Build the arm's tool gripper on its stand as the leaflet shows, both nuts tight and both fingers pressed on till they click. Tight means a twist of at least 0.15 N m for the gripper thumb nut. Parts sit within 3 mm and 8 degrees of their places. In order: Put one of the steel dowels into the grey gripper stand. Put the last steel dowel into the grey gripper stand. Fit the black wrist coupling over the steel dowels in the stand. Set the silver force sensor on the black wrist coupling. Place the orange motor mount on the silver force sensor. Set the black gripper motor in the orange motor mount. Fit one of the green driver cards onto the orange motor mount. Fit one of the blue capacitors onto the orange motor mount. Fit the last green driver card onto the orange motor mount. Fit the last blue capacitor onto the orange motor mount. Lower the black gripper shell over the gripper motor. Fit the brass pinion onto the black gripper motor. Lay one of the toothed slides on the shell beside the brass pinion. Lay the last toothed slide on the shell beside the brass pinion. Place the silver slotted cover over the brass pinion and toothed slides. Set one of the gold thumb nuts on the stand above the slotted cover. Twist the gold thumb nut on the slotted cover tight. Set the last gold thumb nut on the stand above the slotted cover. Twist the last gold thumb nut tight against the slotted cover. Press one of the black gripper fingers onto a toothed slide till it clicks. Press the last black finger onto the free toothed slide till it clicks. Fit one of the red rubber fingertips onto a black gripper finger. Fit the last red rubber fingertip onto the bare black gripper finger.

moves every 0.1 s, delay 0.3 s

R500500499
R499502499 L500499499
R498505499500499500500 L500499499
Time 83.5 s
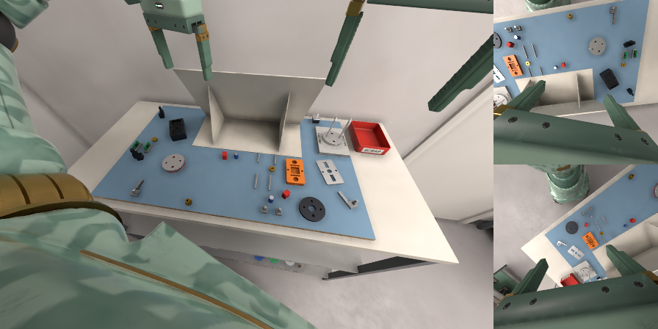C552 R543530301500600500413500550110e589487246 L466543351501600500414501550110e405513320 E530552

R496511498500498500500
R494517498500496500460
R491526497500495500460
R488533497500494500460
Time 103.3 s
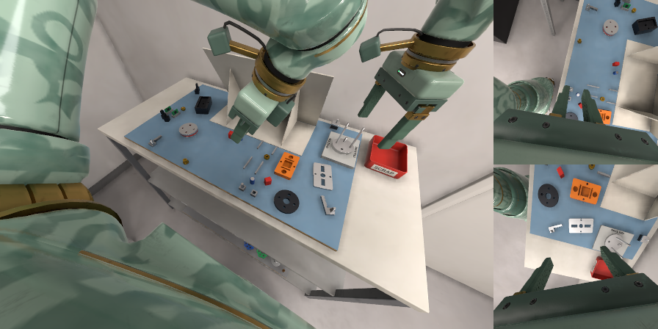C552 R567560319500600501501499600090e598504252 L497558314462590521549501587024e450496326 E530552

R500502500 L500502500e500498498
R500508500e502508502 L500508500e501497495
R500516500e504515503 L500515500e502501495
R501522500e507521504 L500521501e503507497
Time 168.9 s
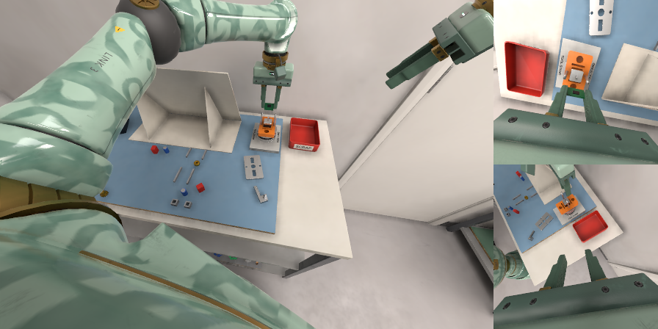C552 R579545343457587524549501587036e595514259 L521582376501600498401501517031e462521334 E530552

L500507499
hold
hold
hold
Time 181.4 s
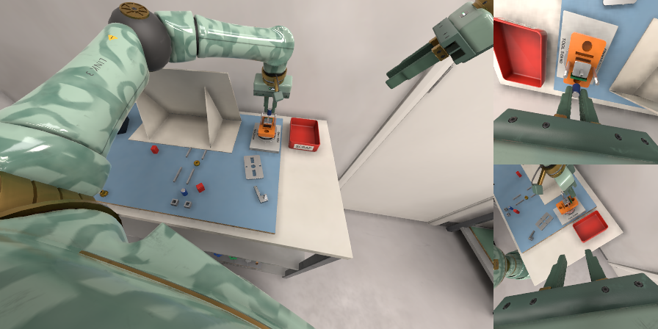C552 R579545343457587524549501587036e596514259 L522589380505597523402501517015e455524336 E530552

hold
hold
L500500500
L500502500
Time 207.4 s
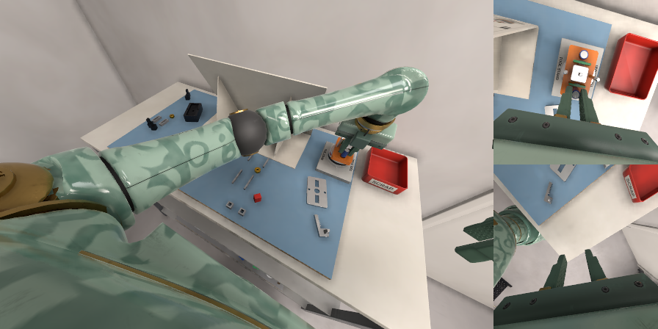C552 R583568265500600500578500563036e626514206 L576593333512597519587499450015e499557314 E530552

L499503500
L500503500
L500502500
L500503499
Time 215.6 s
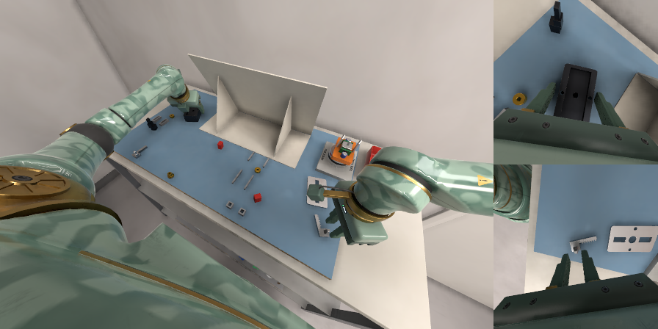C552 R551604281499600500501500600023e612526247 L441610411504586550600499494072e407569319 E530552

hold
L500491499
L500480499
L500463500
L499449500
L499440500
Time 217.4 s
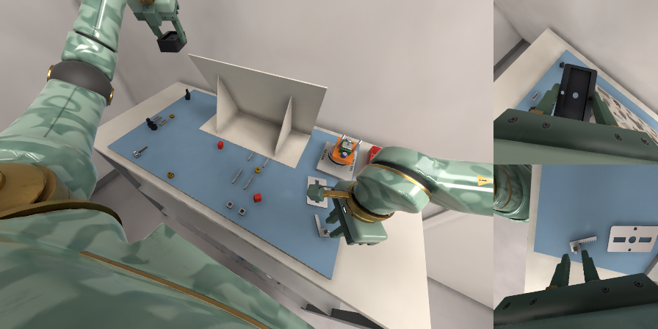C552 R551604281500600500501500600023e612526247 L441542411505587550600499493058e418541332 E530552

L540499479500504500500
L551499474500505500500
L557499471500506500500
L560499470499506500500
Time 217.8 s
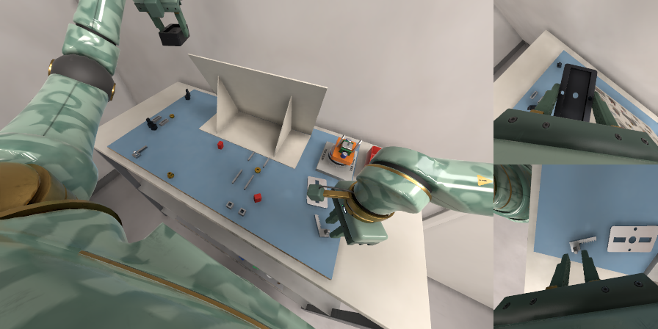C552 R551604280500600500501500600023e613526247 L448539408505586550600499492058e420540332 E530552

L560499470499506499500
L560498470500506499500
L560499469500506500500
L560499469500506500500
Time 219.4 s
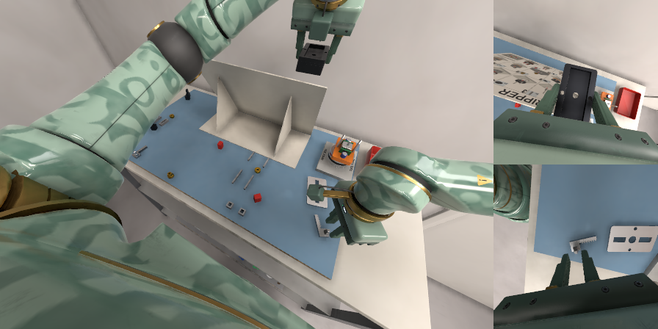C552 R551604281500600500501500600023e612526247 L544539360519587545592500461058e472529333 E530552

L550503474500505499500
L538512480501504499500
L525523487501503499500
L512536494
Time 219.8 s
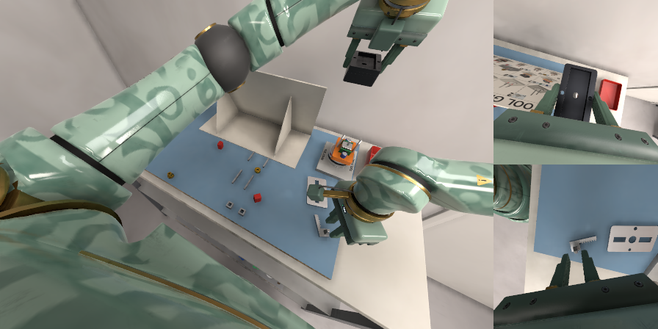C552 R551604281500600500501500600023e612526247 L568539348523587544589500454058e493527322 E530552

L503545499
L499550500
L499550500
L499546499
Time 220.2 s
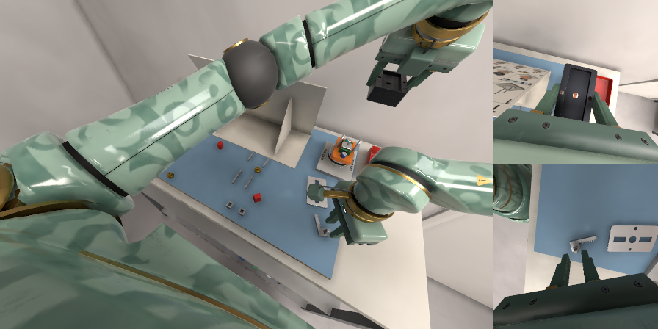C552 R551604281499600500501500600023e612526247 L581549342525587543587500450058e501531316 E530552

L499540499
L499529499
L499518500
L499507499
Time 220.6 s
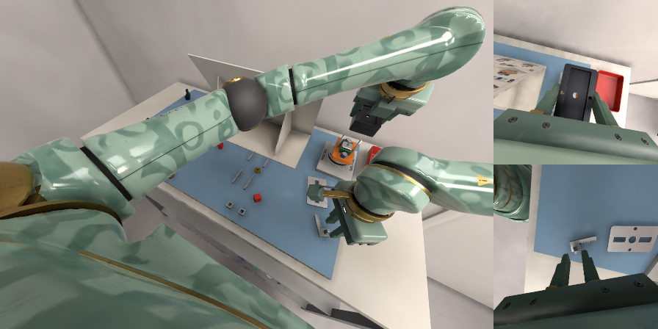C552 R551604281499600500501500600023e612526247 L581570342525587543587500450058e498545318 E530552

L500502499
hold
hold
hold
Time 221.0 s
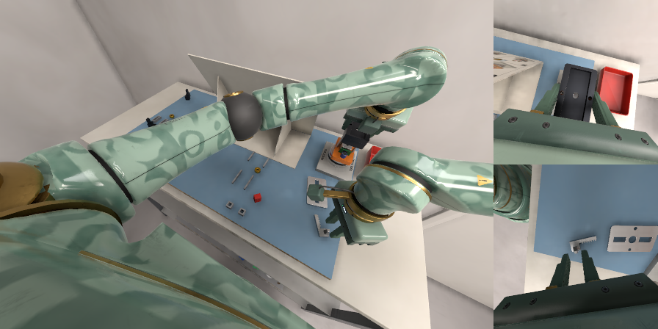C552 R551604281499600500501500600023e612526247 L580579342525587543587499450058e497550319 E530552

L499500499
L499502499
L499502500
L499501500
L499501499
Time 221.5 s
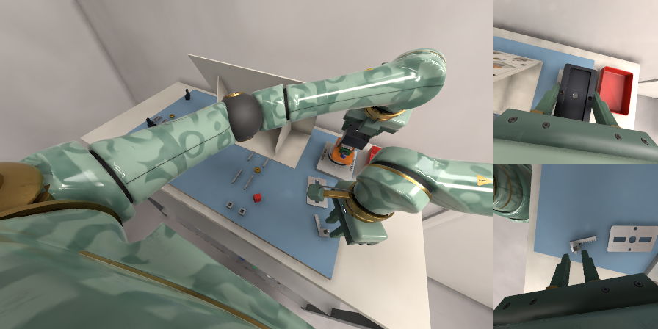C552 R551604281499600500501500600023e612526247 L581579342525587543587499450058e497550319 E530552

L500502499
L500502499
L500502499
L499502499
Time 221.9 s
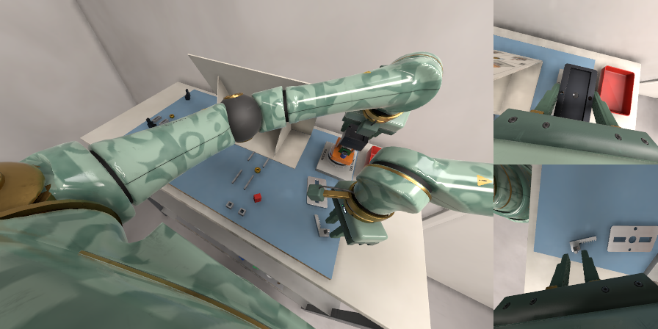C552 R551604281499600500501500600023e612526247 L580581342525587543587499450058e496551319 E530552

L499503500
L500504500
L500504499
L499504499
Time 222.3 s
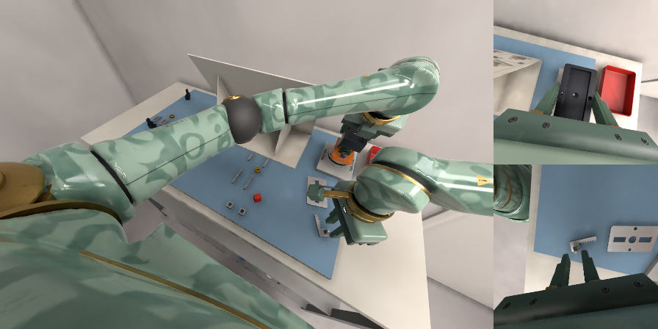C552 R551604281499600500501500600023e612526247 L580582342525587543587500450058e496552319 E530552

L499504499
L500504500
L500504500
L500504499
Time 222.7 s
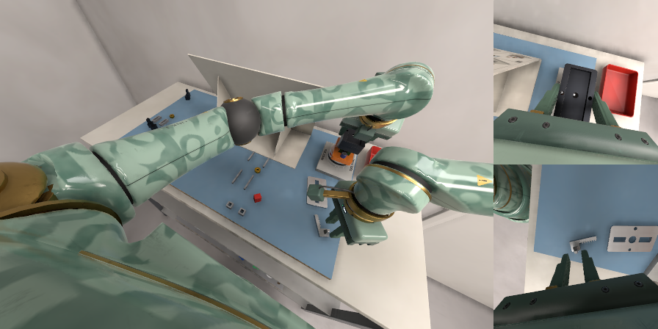C552 R551604281499600500501500600023e612526247 L580584342525587543587499450058e496553318 E530552

L500505499
L500504499
L499504499
L499504499
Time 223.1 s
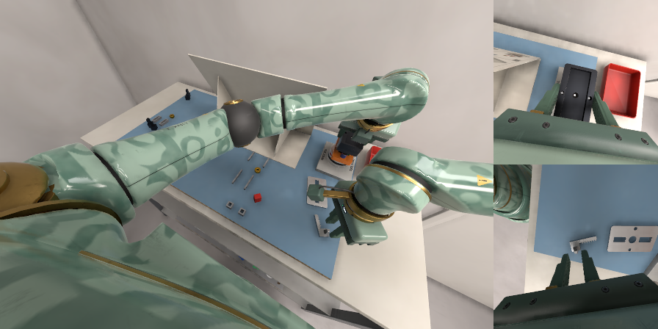C552 R551604281499600500501500600023e612526247 L581587342525587543587499450058e496554318 E530552

L500504500
L500504500
L500504499
L500504499
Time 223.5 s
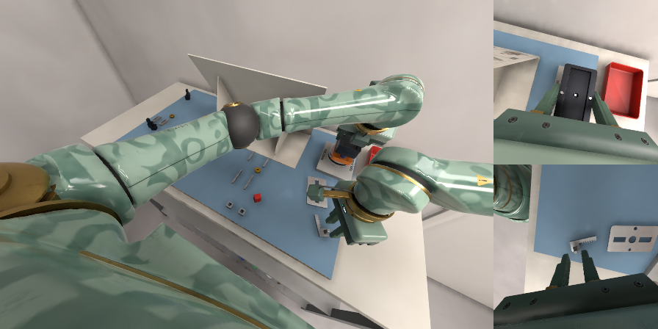C552 R551604281499600500501500600023e612526247 L580589342525587543587499450058e495556318 E530552

L500504499
L500504499
L500504499
L500503499
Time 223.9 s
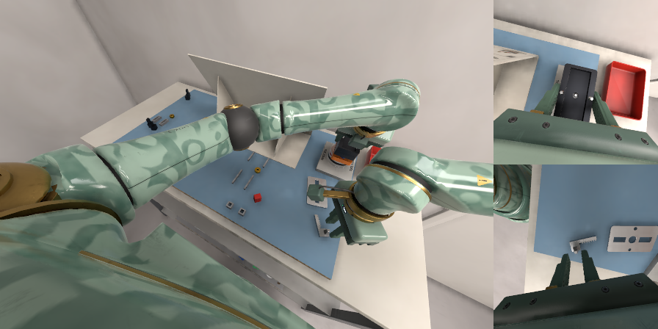C552 R551604281499600500501500600023e612526247 L581591342525587543587499450058e495557318 E530552

L500502499
hold
hold
L500500499500500500514
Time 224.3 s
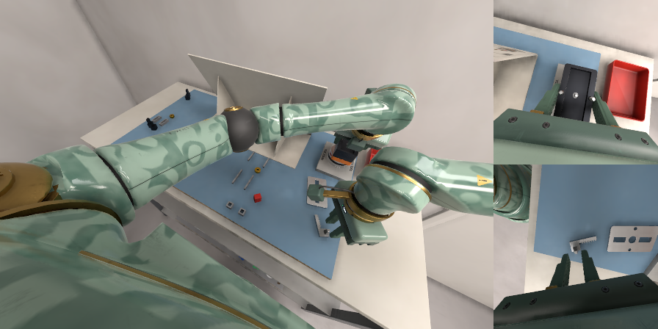C552 R551604281499600500501500600023e612526247 L581593342525587543587499450058e495558318 E530552

L500500499500500500508
hold
hold
hold
L499499500
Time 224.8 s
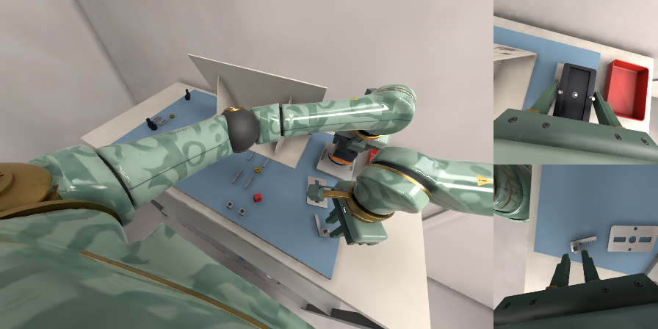C552 R551604281499600500501500600023e612526247 L581593342525587543587499450066e495558318 E530552

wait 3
L500492500
L499482500
L498467499
L494460498500498500464
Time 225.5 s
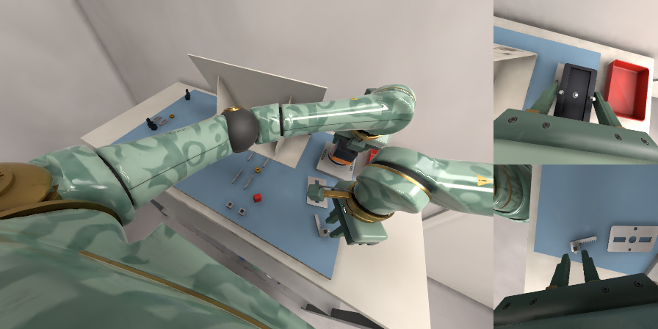C552 R551604281499600500501500600023e612526247 L580593342525587543587499450066e495558318 E530552

L481465495499491500500
L466480491499484500500
L448495488499476501500
L436506485499470501500e468488523
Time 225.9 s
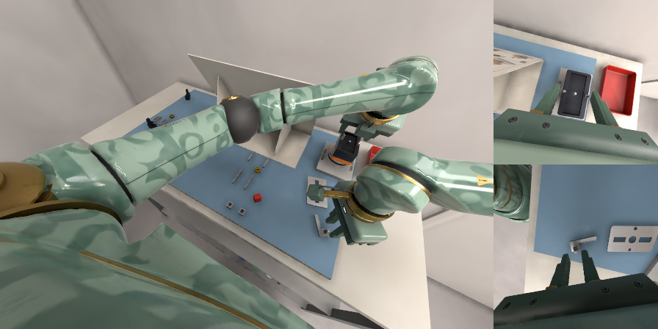C552 R551604281499600500501500600023e612526247 L579580341525587544588499452043e495552319 E530552

L429511484499466501500e463472525
L426513485498465502500
L425513486498464502500
L427513486498464502500
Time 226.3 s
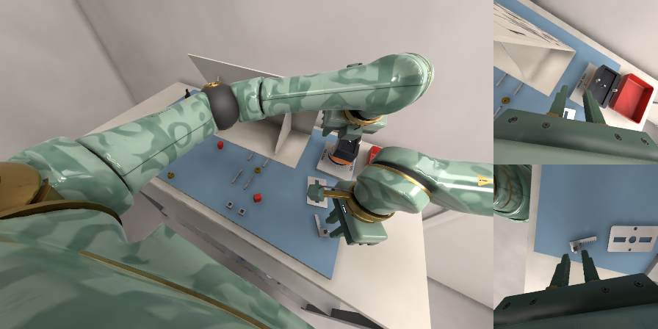C552 R551604280499600500501500600023e612526247 L557578336509587548599498486030e486549326 E530552

L428513487498464501500
L429513488497463501500e463473507
L430513489497464501500e462481505
L432512489498464501500e459487504
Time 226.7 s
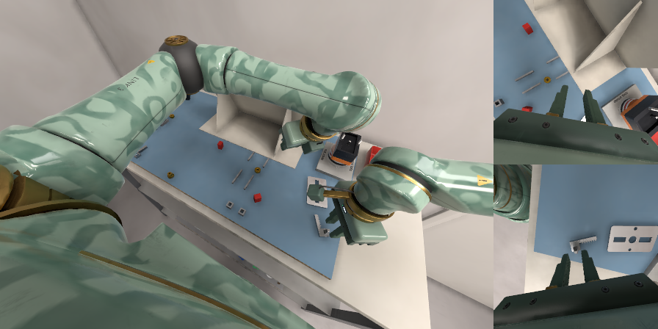C552 R551604281499600500501500600023e612526247 L527584330485588546594498535030e471533334 E530552

L434512490499464501500
L435512492499464500500
L436512494498464500500
L437512494498465500500
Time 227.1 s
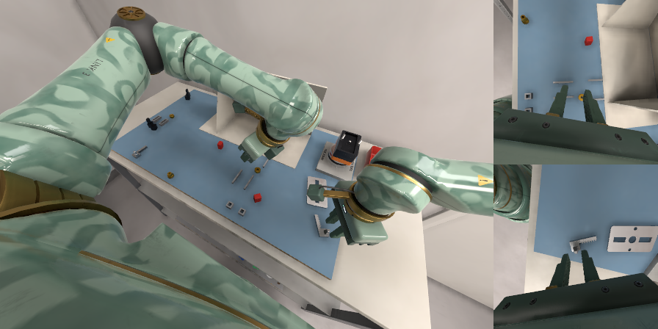C552 R551604280499600500501500600023e612526247 L498589326465589531565499576030e454525336 E530552

L439512495499465500500
L441513496499465500500
L442513498499464500500
L444512500500465500500
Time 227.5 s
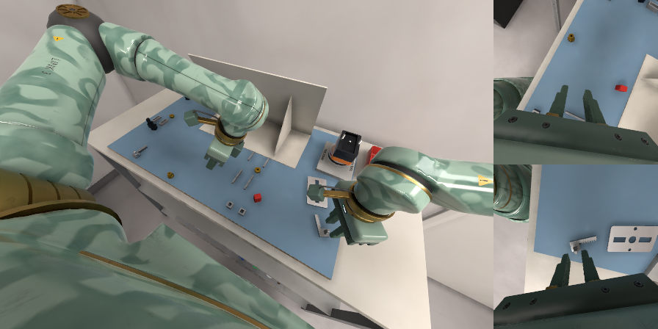C552 R551604280499600500501500600023e613526247 L472594324456590509521500598030e432524335 E530552

L449511502500467500500
L456511502500472500500
L468511502500479501500
L479510501500487501500
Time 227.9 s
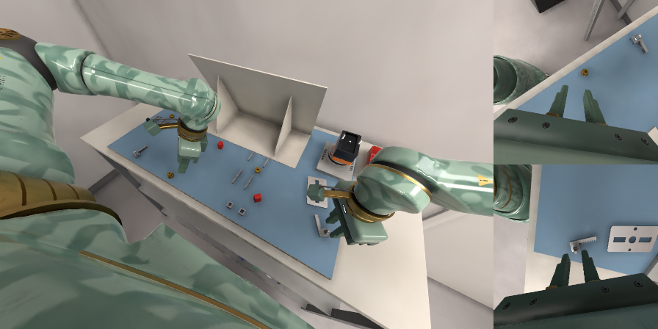C552 R551604280499600500501500600023e613526247 L449599324459590487471501596030e406529325 E530552

L490506501500493501500
hold
hold
hold
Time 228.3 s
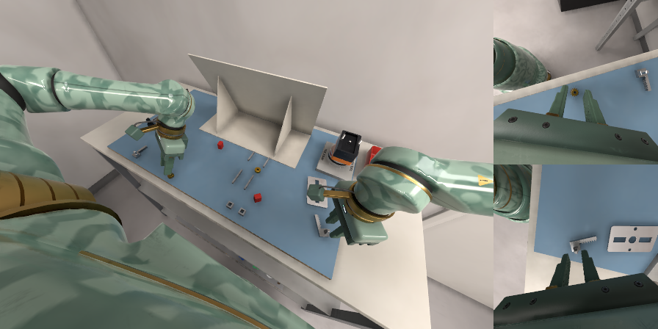C552 R551604280499600500501500600023e613526247 L438603325464590476447501585030e392534315 E530552

R500505500 L500502500500505500500
R499511500 L500506500500511500500
R499514499 L500510499501518500500
R500513499 L500513499501523500500
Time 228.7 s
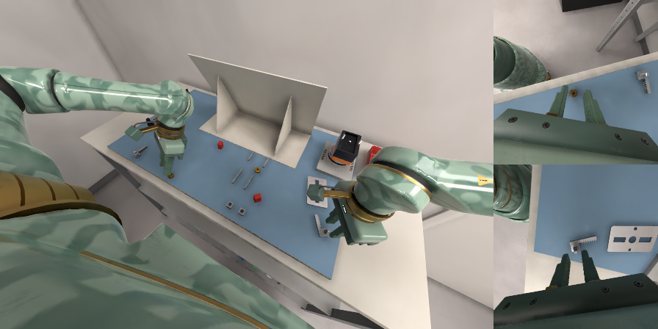C552 R551604281499600500501500600023e612526247 L437603325463590476446501584030e392535314 E530552

R500509499 L500511500500521500500
R500505500500500500477 L500508500500514499500
L500504500500507499500
L499502500500503500477
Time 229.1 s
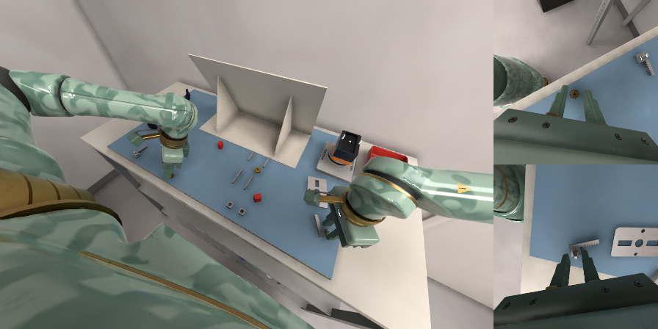C552 R551609280499600500501500600023e612529248 L437608325458590487471500596030e393536316 E530552

hold
L500500499
hold
hold
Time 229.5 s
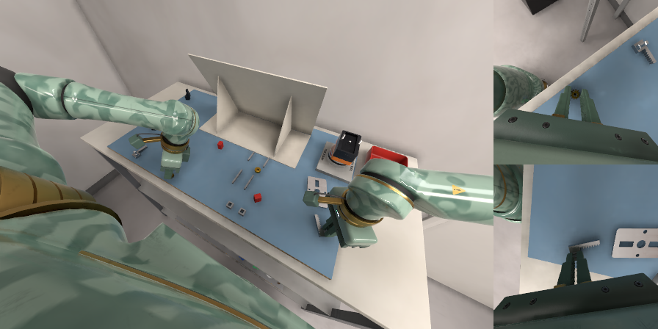C552 R551610281499600500501500600006e612530248 L437610325457590491481501598013e393537316 E530552

L500500500
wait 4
L505494499500503500500
L512488498500507500500
L524486497500513500500
L535486497500519500500
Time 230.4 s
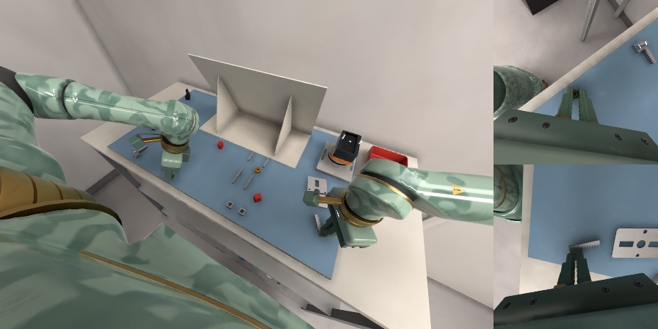C552 R551610281499600500501500600006e612530248 L437610325457590491481501598012e394537316 E530552

L545485497500524500500
L551484498500527500500
L554484498500528499500
L555484500500528499500
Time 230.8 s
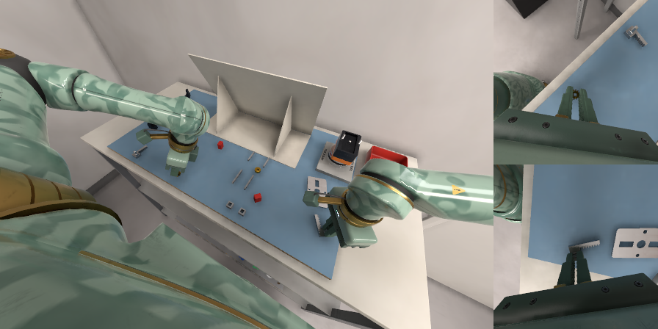C552 R551610281500600500501500600006e612530248 L446605324456590499498501600012e402533323 E530552

L557484501500528499500
L558484502500528500500
L559484504500529500500
L560483505500529499500e545500503
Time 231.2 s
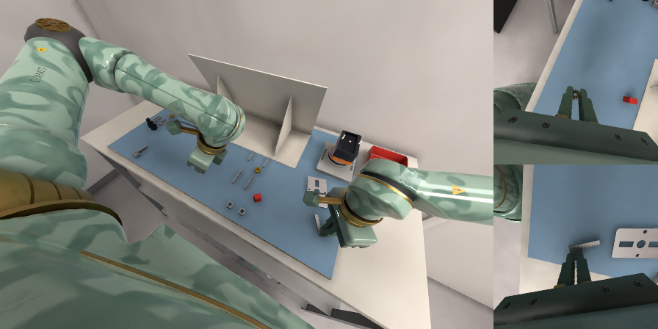C552 R551610281499600500501500600006e612530248 L468598323459590516537500593012e424527333 E530552

L561483506500529499500e539505502
L561484507500529499500
L562484509500529499500
L563484510500529499500
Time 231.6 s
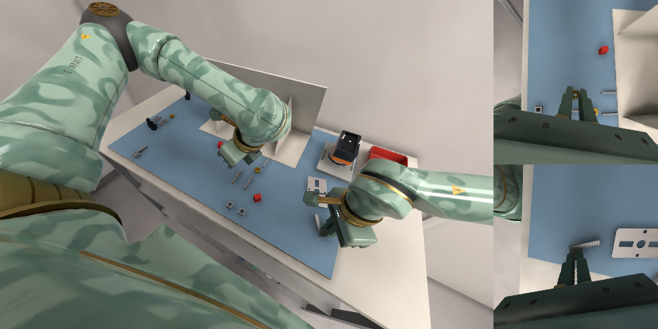C552 R551610281499600500501500600006e612530248 L493591325469590531571501570012e446524336 E530552

L565484511500529499500
L565483512500528499500e533524494
L566483514501528499500
L567484515501529498500
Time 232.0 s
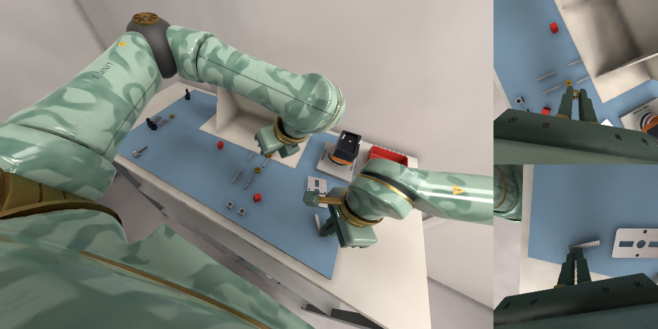C552 R551610281499600500501500600006e612530248 L519585328484590540594501535012e462527335 E530552

L567484516501529498500
L567484516501529498500
L563490516501527499500
L556499515501524499500
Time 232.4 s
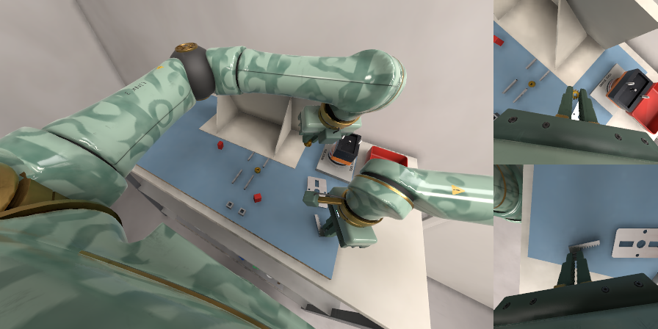C552 R551610281499600500501500600006e612530248 L547578333502591542600501495012e477537332 E530552

L541512513502518498500
L527521510502512498500
L513521506
L503515503
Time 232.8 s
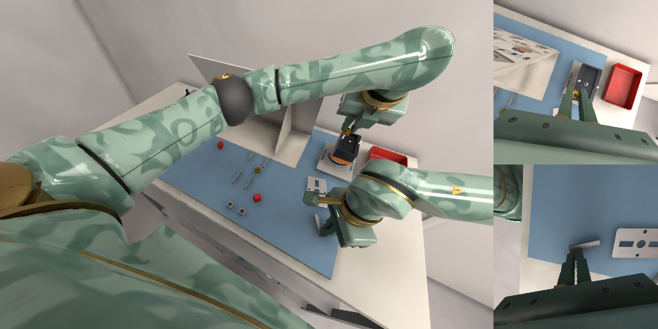C552 R551610281499600500501500600006e612530248 L573574339518591538591500458012e494545322 E530552

L499508501
hold
hold
hold
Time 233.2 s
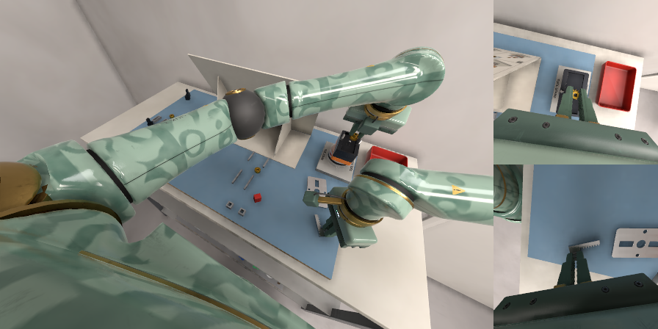C552 R551610281499600500501500600006e612530248 L581582341523590537586499448012e497549318 E530552

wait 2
L499500501
hold
L499499500
hold
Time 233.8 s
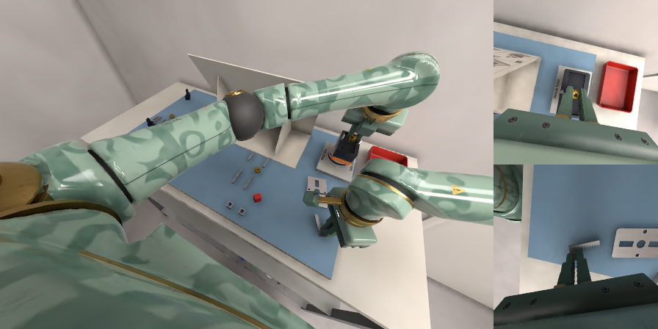C552 R551610281499600500501500600006e612530248 L581583342523590537586499448012e497550318 E530552

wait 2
L500501499500501500500
L500503499
L499504500
L499503500
L500502500
